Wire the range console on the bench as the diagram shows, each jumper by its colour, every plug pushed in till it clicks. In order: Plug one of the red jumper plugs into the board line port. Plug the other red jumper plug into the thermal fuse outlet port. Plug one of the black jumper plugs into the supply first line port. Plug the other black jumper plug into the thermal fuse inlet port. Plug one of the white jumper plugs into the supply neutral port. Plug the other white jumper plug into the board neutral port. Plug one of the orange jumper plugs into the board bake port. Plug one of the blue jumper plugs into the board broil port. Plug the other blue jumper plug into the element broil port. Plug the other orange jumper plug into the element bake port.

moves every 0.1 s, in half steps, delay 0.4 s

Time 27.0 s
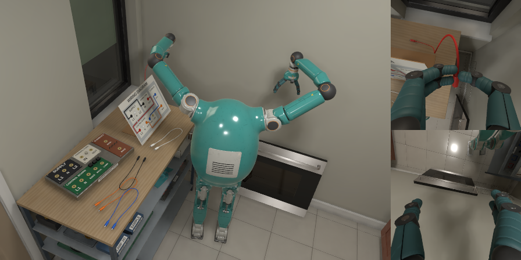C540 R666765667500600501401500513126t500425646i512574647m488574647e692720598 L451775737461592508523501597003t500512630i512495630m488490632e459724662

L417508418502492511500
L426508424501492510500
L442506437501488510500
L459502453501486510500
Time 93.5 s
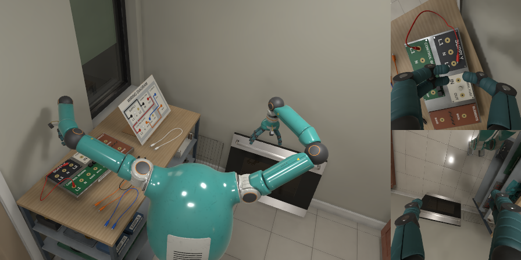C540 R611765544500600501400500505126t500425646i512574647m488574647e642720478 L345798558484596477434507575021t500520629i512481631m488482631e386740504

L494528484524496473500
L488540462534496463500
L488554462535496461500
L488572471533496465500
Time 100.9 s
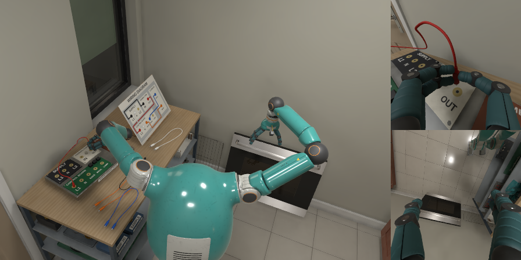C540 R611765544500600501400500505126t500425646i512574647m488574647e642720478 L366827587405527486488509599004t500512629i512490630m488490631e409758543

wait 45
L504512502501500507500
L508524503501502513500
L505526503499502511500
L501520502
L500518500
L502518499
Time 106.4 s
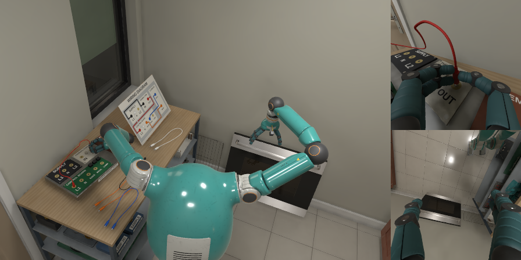C540 R611765544500600501400500505126t500425646i512574647m488574647e642720478 L367833587403521487488508599004t500512629i512490630m488490631e412764546

L506524498496502495500t500481486i500514491m500517489
L507526496m500518489
hold
L507524496i500514491
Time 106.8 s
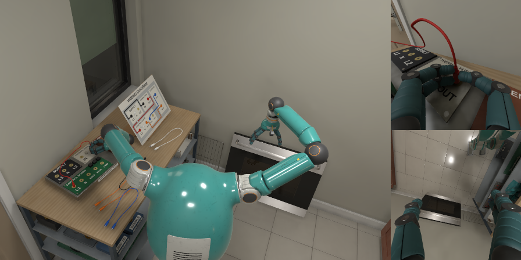C540 R611765544500600501400500505126t500425646i512574647m488574647e642720478 L367835587403521487488508599004t500512630i512491630m488491632e413766546

L506516498497500497500
L504510499499500498500
L503508500
hold
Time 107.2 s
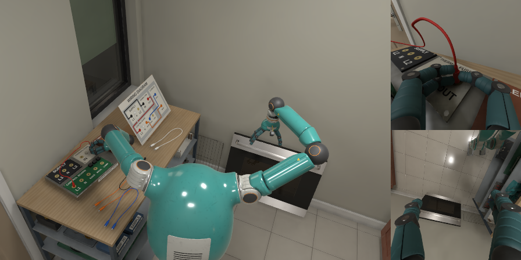C540 R611765544500600501400500505126t500425646i512574647m488574647e642719478 L367836587403521487489508599004t500512630i512491630m488491632e413767546

hold
hold
hold
Lt500486490i500509494m500511492
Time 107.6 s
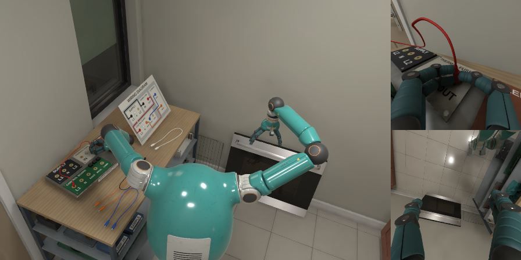C540 R611765544500600500400500505126t500425646i512574647m488574647e642720478 L367835587403522487488508599004t500512630i512491630m488491632e413767546

Lt500498497i500499498m500500497
Lt500507500i500492500m500492499
Lt500508500i500491500m500491499
Lt500508501i500491501m500490500
Lt500503500i500496501m500491501
Lm500493501
L507502499i500501500
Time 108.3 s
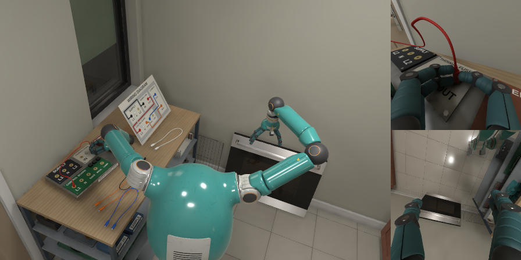C540 R611765544500600501400500505126t500425646i512574647m488574647e642720478 L367836587403522487488509599008t500514629i512488629m488489630e413767546

L540494503m500497501
L572478509500500497500m500498501
L567442510504498483500m500501501
L544412504505496469500m500503500
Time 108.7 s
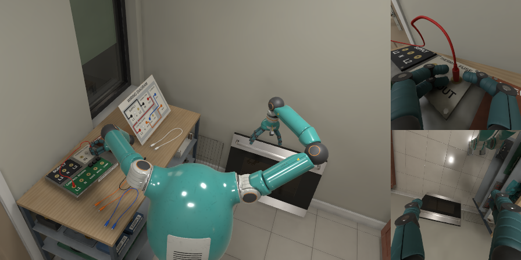C540 R611765544500600501400500505126t500425646i512574647m488574647e642720478 L367836587403522487489509599023t500520630i512481631m488480630e413767546

L524394500502496469500m500504500
L517398498502496475500e475422463
L531418502505492469500
L554442504507488459500
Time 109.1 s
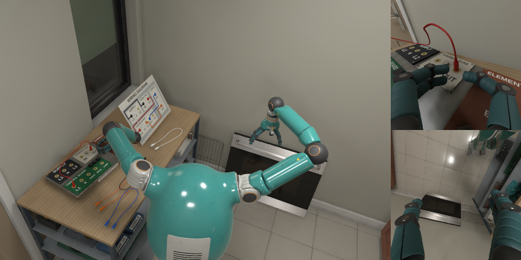C540 R611765544500600501400500505126t500425646i512574647m488574647e642720478 L379830588405527487489509599023t500520630i512481631m488478631e414761547

L578458504506488455500
L596470503507488454500
L607480504507490457500
L613484505508490461500
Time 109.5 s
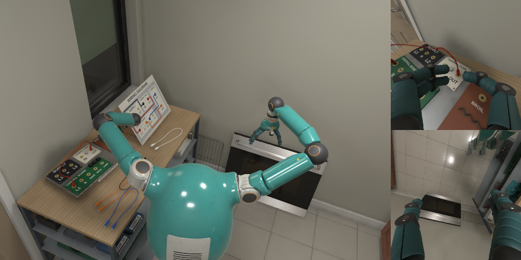C540 R610765544500600501400500505126t500425646i512574647m488574647e642720478 L385809589414549485487508599022t500520630i512481631m488481631e408743539

L615490503507490465500e521486511
L615492503508492467500
L615492503508492467500
L615494503506492468500
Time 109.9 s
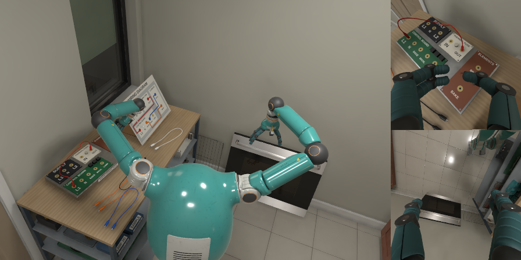C540 R611765544500600501400500505126t500425646i512574647m488574647e642720478 L406803589438576482481508598021t500520630i512481631m488481631e408738536

L613496505508492469500
L616498505508492469500
L615498503509492471500e527496516
L615498503509494471500e526496514
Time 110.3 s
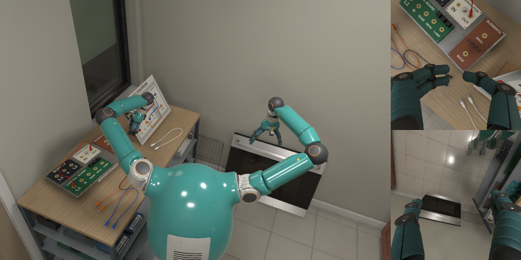C540 R611765544500600501400500505126t500425646i512574647m488574647e642720478 L432800590460590484477507597021t500520630i512481631m488481631e413736539

L616496502509494468500e523500514
L613502502509492468500
L607498504511492467500
L600500502512492465500
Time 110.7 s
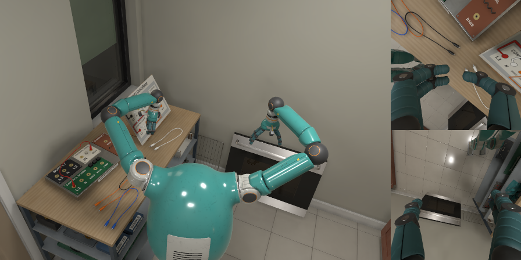C540 R611765544500600501400500505126t500425646i512574647m488574647e642720478 L458800591482598488473507596021t500520630i512481631m488481631e418736543

L572500500512492468500
L547500499509494474500
L520500501505496485500
hold
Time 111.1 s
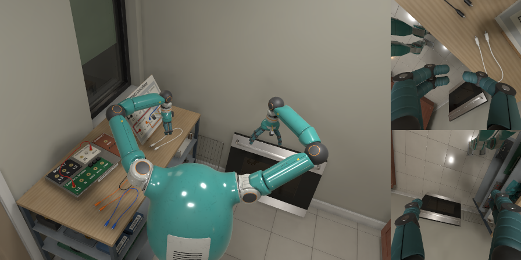C540 R611765544500600501400500505126t500425646i512574647m488574647e642720478 L481799592503600494469507595021t500520630i512481631m488481631e423736546

L500500500
hold
hold
hold
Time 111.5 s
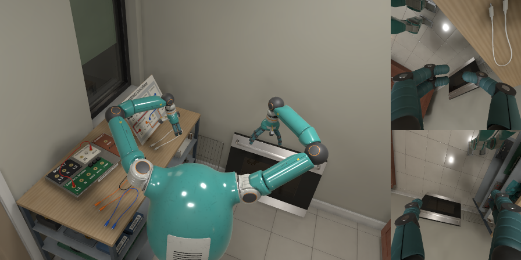C540 R610765544500600501400500505126t500425646i512574647m488574647e642720478 L496799592524597502466507594021t500520630i512481631m488481631e422738546

L498502501
L497502500
hold
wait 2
B500500502
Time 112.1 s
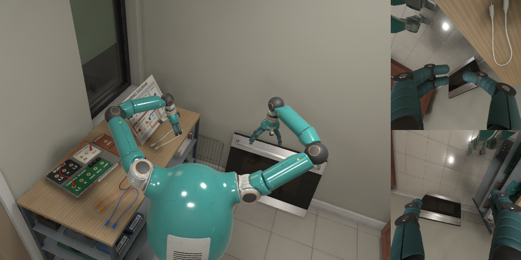C540 R611765544500600501400500505126t500425646i512574647m488574647e642720478 L496799592525597502466507594021t500520630i512481631m488481631e421739546

B502498509
B503497519
B505495529
B506494538
B507493547
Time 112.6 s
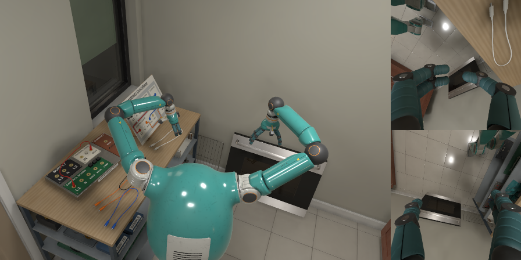C540 R610765544500600501400500505126t500425646i512574647m488574647e642720478 L495799592525597502465507594021t500520630i512481631m488481631e421739546

B509492555
B510490562
B511490567
B512489571
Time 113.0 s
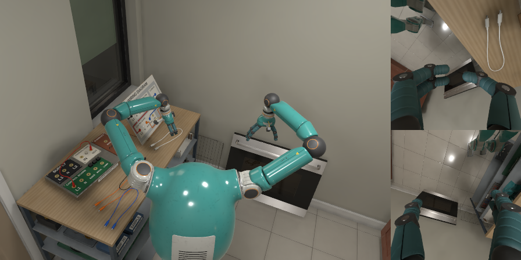C540 R606765554500600501400500497126t500425646i512574647m488574647e643720490 L487799592525597504458507590021t500520630i512481631m488481631e417739540

B513488576
B513488578
B513489579
B513489580
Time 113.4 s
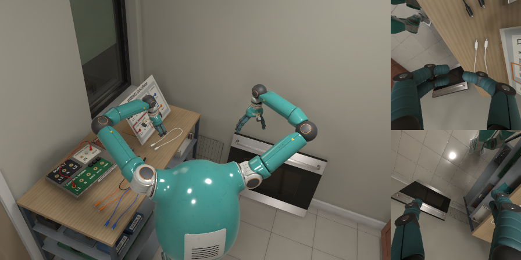C540 R593765573500600500402500479126t500425646i512574647m488574647e641720517 L469799588523597509442507581021t500520630i512481631m488481631e410739524

B513488578
B512488575
B511490570
B511490566
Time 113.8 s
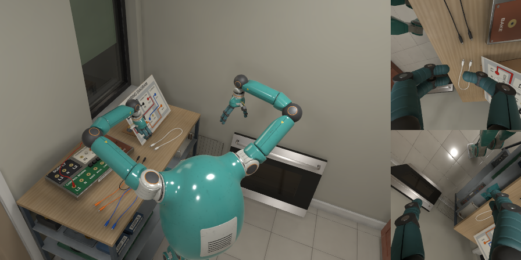C540 R572765593500600500410500456126t500425646i512574647m488574647e631720550 L448799579521597514424507565021t500520630i512481631m488481631e405739502

B510491559
B508492551
B507493544
B506495535
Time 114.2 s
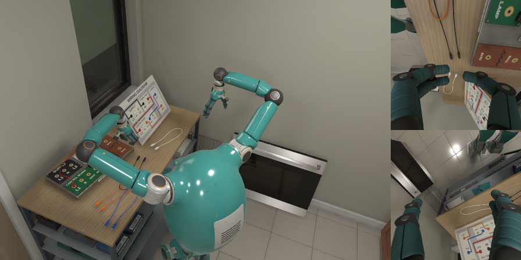C540 R547765608500600500423500437126t500425646i512574647m488574647e614720579 L430799565517597518411507546021t500520630i512481631m488481631e405739481

B504496526
B502498516
hold
hold
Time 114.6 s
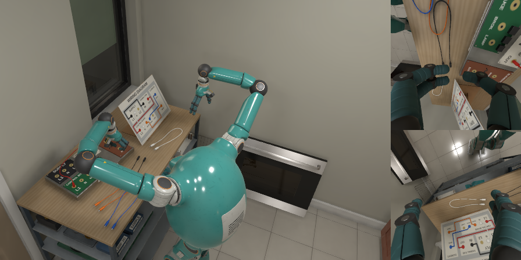C540 R527765614500600500434500425126t500425646i512574647m488574647e599720597 L419799553514597521405507531021t500520630i512481631m488481631e409739466

hold
hold
hold
L506532510500502500500
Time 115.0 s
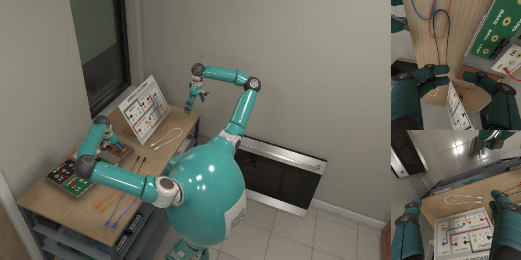C540 R520765615500600500438500421126t500425646i512574647m488574647e593720602 L415799549513597522404507526021t500520630i512481631m488481631e410739461

L515564524
L531574545500502500500
L544560565500504500500
L553552576
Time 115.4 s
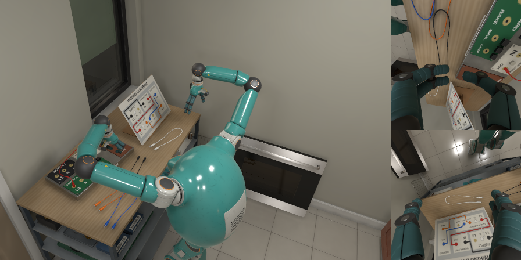C540 R521765615500600500438500421126t500425646i512574647m488574647e593720602 L416800549512597522404507526021t500520630i512481631m488481631e410739461

L556548579500502500500
L556546579
L553548579
L545556567
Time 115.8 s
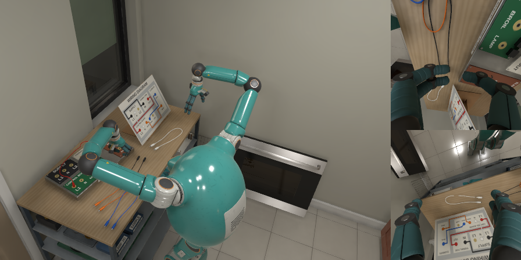C540 R521765615500600500438500421126t500425646i512574647m488574647e593720602 L423815560513597521404507528021t500520630i512481631m488481631e410745472

L535564552
L521562530
L508554512
L501532502
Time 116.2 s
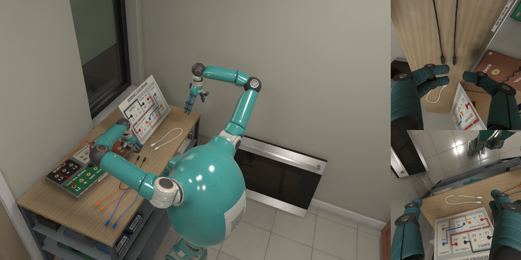C540 R521765615500600500438500421126t500425646i512574647m488574647e593720602 L435825577514597520405507529021t500520630i512481631m488481631e415752491

hold
hold
hold
L500524497500496500500
